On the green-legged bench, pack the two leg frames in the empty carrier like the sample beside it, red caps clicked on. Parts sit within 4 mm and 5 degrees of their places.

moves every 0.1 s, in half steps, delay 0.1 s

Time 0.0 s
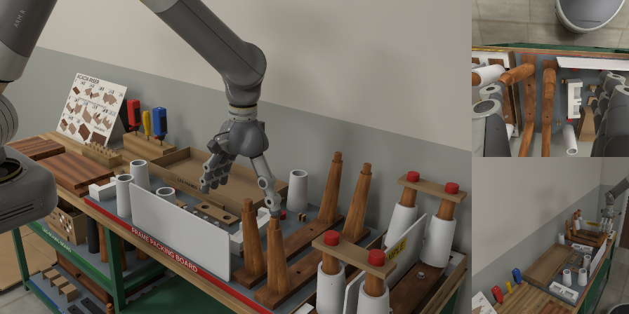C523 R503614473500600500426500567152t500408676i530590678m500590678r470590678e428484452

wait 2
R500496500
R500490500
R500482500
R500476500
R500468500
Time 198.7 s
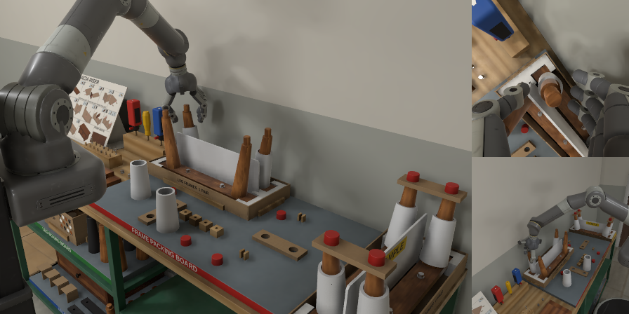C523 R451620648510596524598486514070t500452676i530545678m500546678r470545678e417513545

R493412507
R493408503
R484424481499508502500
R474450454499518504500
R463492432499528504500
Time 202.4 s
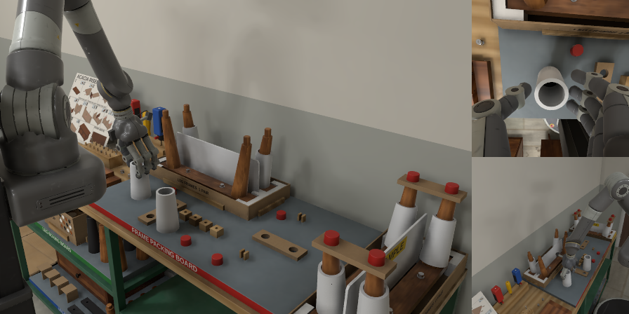C523 R417648587514598511574497433064t500455676i530542678m500543678r470542678e389495532

Rt500505500i500495500m500495500r500495500
Rt500505500i500495500m500495500r500495500
Rt500504500i500496500m500495500r500496500
Ri500499500m500499500r500499500
Rt500505499i500498500m500498500r500498500
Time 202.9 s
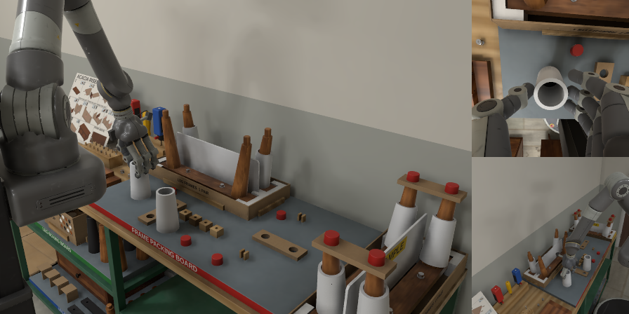C523 R417648587514598511574497433053t500461676i530536678m500537678r470536678e389495532

hold
R500492500t500505499i500498500m500496499r500497500
R500474500m500495499
R501452498i500498500
R501430498r500499500
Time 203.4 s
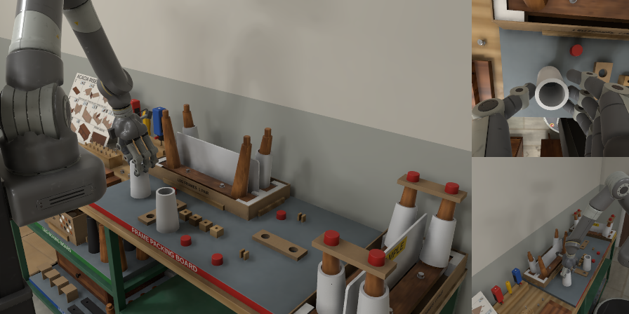C523 R417644587514598511574497433051t500464676i530535678m500538678r470533678e388492528

R500414500
R500404503
R501402506498502499500t500502500m500496500
R502404514t500501500
R506406526497504498500i500501500m500497500r500501500
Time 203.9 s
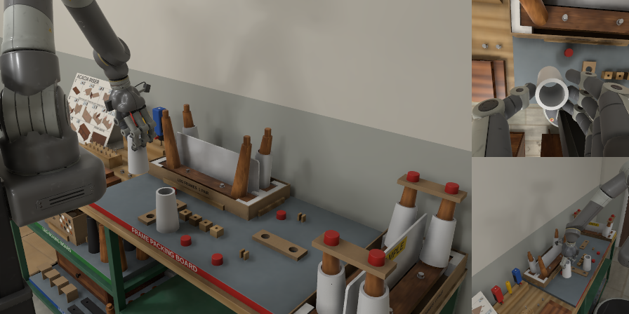C523 R417619587514598511574497433050t500464676i530533678m500537678r470533678e388481511

R511412543495504497500t500501500
R514420559495506497500
R515430572495508494500
R517438579495508494500
R518444584495508494500t500501500
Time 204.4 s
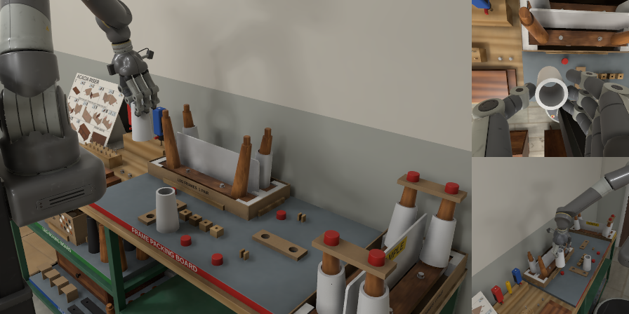C523 R420598600517598508571493430050t500464676i530534678m500537678r470534678e387481511

R520446586496508492500
R520448586496508492500
R518448584496508492500
R518450582495508494500
R515462575496506495500
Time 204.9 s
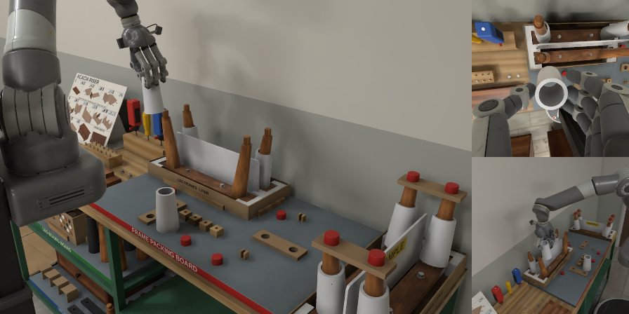C523 R425581625525597500563484424050t500463676i530534678m500537678r470534678e386496533

R514490559497506493500
R513516541i500501500
R509532519
R507534500
R503520495
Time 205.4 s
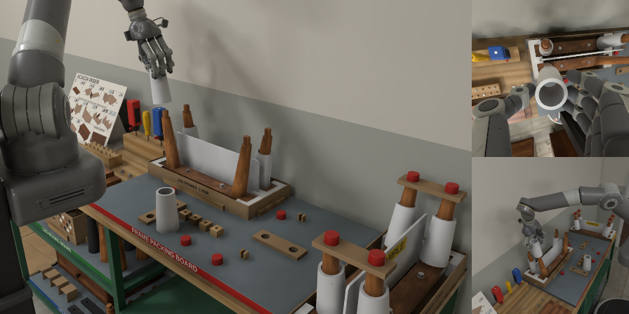C523 R428581636528596497560480423050t500463676i530535678m500537678r470534678e388506542

R500506500500500500500t500501500
R499500502
hold
R501504498
R505522496
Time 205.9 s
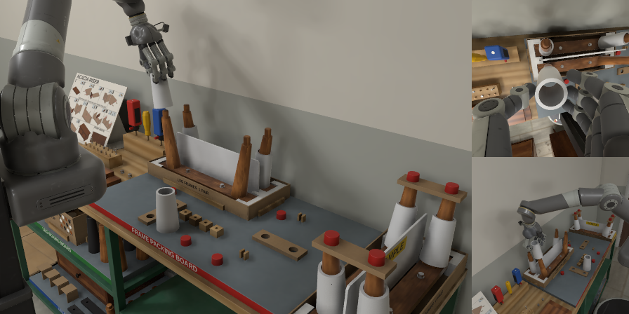C523 R428584636528596497560480423050t500463676i530535678m500537678r470534678e387506542

R509546494498500499500
R511568491
R510580490
R511586488
R513588489
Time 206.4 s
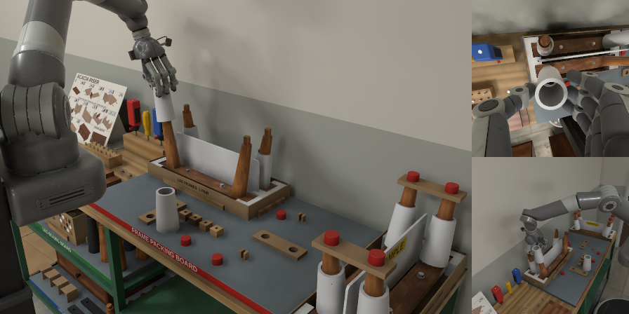C523 R431601634528596496560479423050t500463676i530535678m500537678r470534678e387510545

R513588489
R511586488
R510584490e508522516
R510578490
R510562493502500501500t500501500
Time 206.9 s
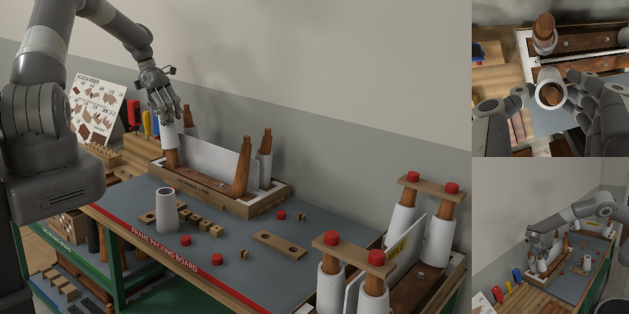C523 R434623631528596496560479423050t500463676i530535678m500537678r470534678e388515549

R507548493503500502500
R506538495503500502500
R505530496503500502500
R502516497
hold
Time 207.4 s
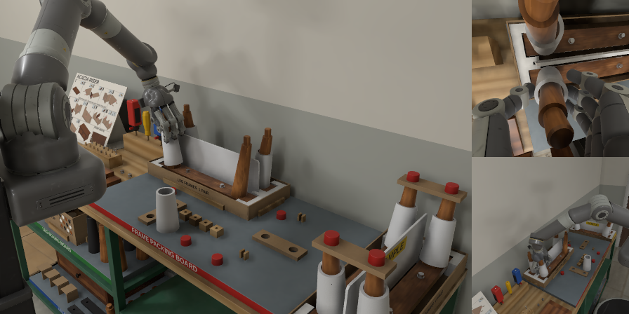C523 R436637630527596498560481422051t500463676i530535678m500537679r470534678e390519551

hold
hold
Rm500498500
R500500500t500501500m500499500
Rt500499500i500501500m500501500r500501500
Rt500497500i500503500m500502500r500503500
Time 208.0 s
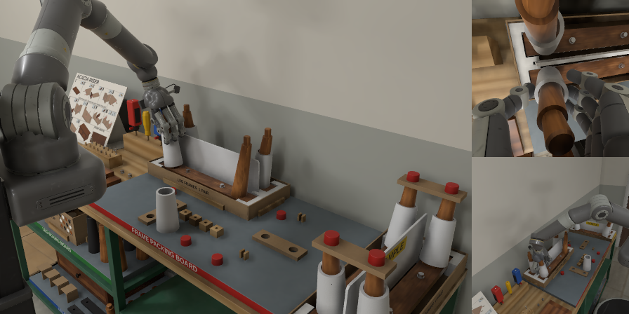C523 R436637630527596498560482422052t500462676i530535678m500538679r470534678e390519551

Rt500496500i500504500m500504500r500504500
Rt500494500i500506500m500505500r500507500
Rt500491500i500508500m500507500r500509500
Rm500504499
hold
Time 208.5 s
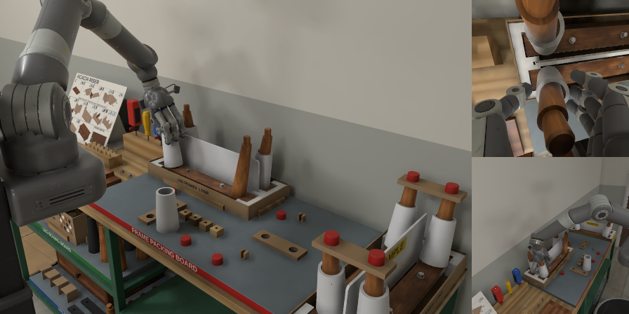C523 R436637630527596498560482422066t500455676i530543678m500544679r470542678e390519551

Rt500498499r500502500
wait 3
R500502500
R500496500
R498476503
R494452505
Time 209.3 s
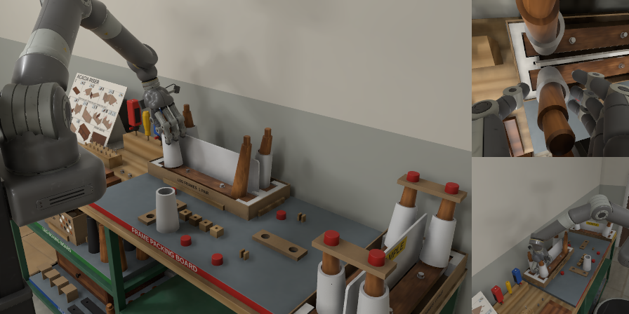C523 R436636630527596498560482422070t500452675i530545678m500545678r470545678e390519551

R493436507
R491428509
R490424507
R490422507
R493416507
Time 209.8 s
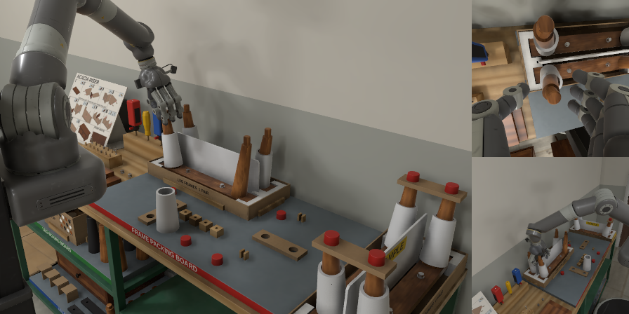C523 R433615632527596498560482422070t500452675i530545678m500545678r470545678e388511546

R498420496497496500500
R505448462491486506500
R512482428484476508500
R516510408480472510500
R515528403479468512500
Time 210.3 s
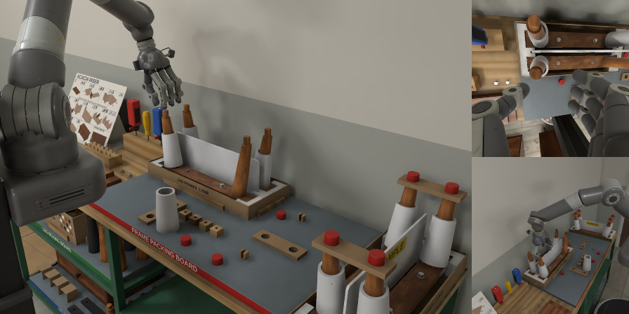C523 R434604622523597494571479432070t500452675i530545678m500545678r470545678e390502539

R515534403479466512500
R515534403479468512500
R514532402477468511500
R514532402477468511500
R515532403477468511500
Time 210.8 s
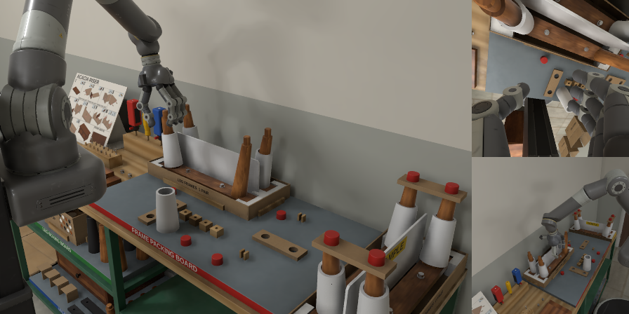C523 R439614591516597480591477466070t500452675i530545678m500545678r470545678e397492529

R515532403479468512500
R515532403480468510500
R515534403479468509500
R514534402477468511500
R514534404479468512500
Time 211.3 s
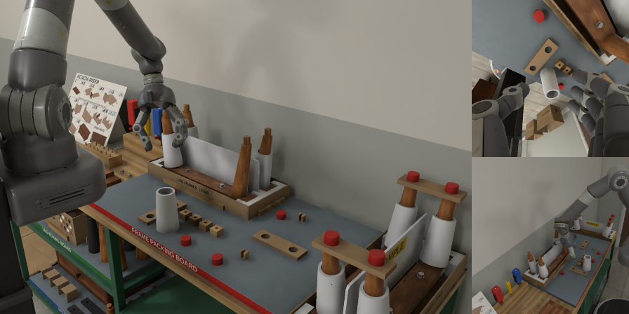C523 R443623564515593466599484501070t500452675i530545678m500545678r470545678e402489525

R515532403479468512500
R514532404480468510500
R512536415481472509500
R509540433485478507500
R505542462490486503500
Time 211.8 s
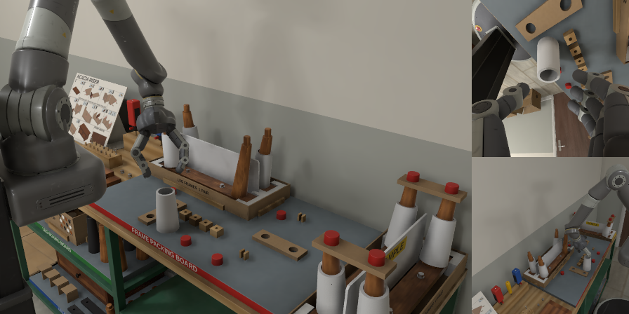C523 R446632541517588455596496529070t500452675i530545678m500545678r470545678e405489525

R502536484
R500520497
R500506500500500500500
hold
hold
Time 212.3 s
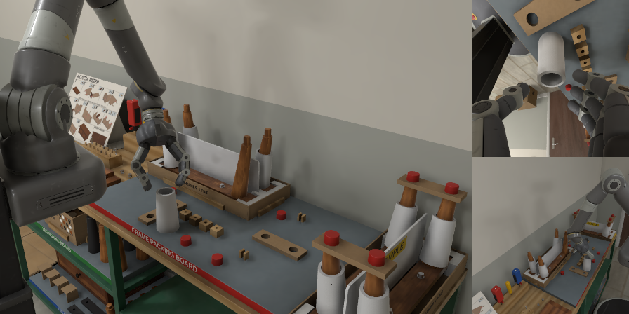C523 R447638538519586453594498533070t500452675i530545678m500545678r470545678e406493530

R502514501
R502528501
R500534500
R500534500502500501500
R501528498
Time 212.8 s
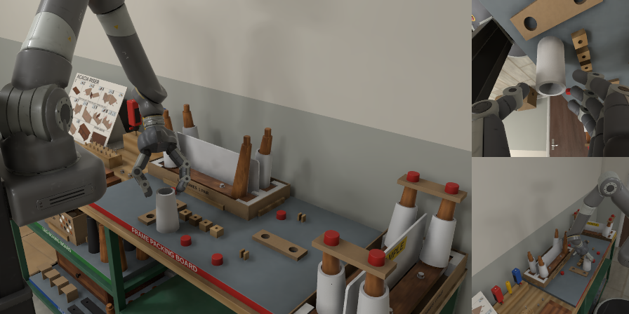C523 R447645538518587453594498533070t500452675i530545678m500545678r470545678e407497534

R501522498
hold
hold
R500500500
hold
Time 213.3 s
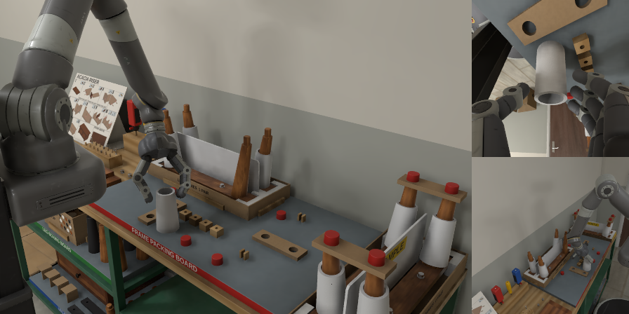C523 R447648538518587454594498533070t500452675i530545678m500545678r470545678e407499536

R500500500t500504500i500496500m500496500r500496500
Rt500511500i500490500m500489500r500490500
Rt500503500i500499500m500499500r500499500
Rt500502500i500498500m500498500r500498500
Rt500504500i500495500m500495500r500495500
Ri500495500m500495500r500495500
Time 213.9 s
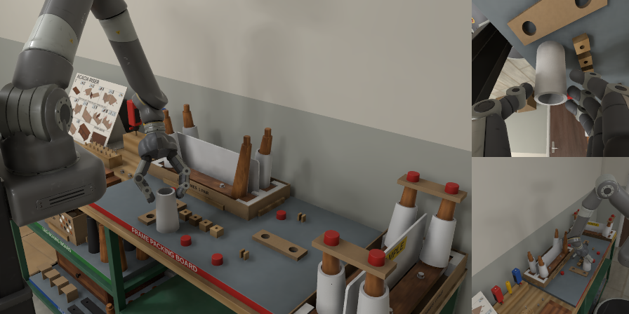C523 R447648538518587454594498533060t500457676i530540678m500541678r470541678e407499536

Ri500496500m500496500r500496500
Ri500499500m500499500r500499500
Rt500504500i500498500m500498500r500498500
Rt500504499m500497499
R500496500t500505499i500497499m500496499r500497499
R500480500m500495499
R500460500i500498500
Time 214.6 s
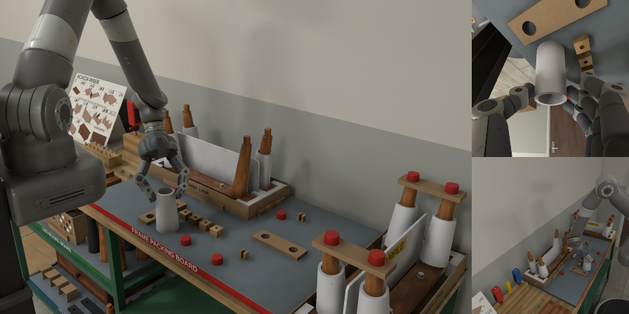C523 R447648538518587454594498533050t500463675i530534678m500536678r470534678e407499536

R500436500r500499500
R501418498
R503408500500498500500m500495499
R508404503498494499500t500503500
R523404509500480497500t500502500m500496500
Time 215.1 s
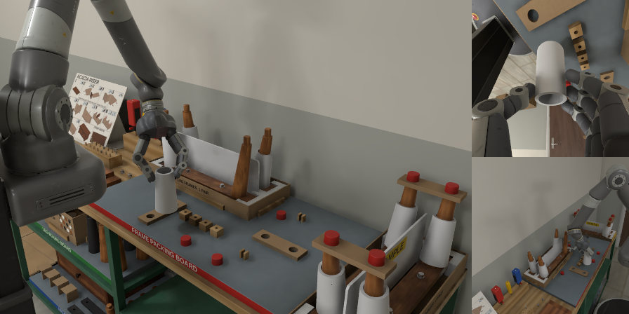C523 R447629538518587455594497534049t500463675i530532678m500536678r470532677e405487522

R540410513501466498500
R556422518501450498500t500501500i500501500m500497500
R570434523503438495500
R576442527503432495500t500501500r500501500
R579446527503430495500t500500501
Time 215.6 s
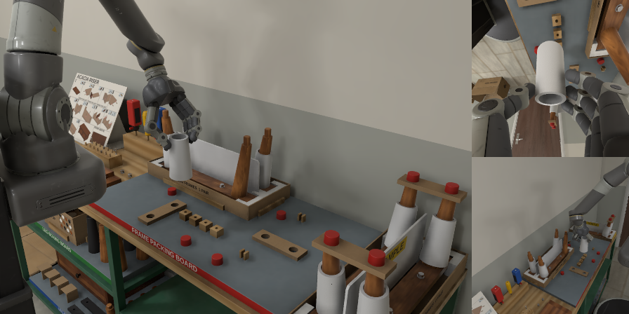C523 R460607542535588468575494566049t500463676i530532678m500535678r470532677e403476502

R582448526505428496500m500498499
R580448525507430497500i500501500m500498500r500501501
R573452522507436497500t500501500m500499500
R565460519506444499500t500501499
R559464517506450499500
